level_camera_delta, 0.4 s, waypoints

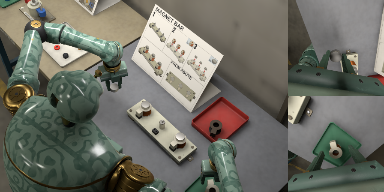R 255 1367 672, 1 100 1, 100 -2 5, 78. L -130 1306 1071, -1 100 0, 96 1 29, 37. Base. Camera 1448, 0 79 62, 100 0 0

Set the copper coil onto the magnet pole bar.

R496501477499499501500 L500500500500500500483 B500500500
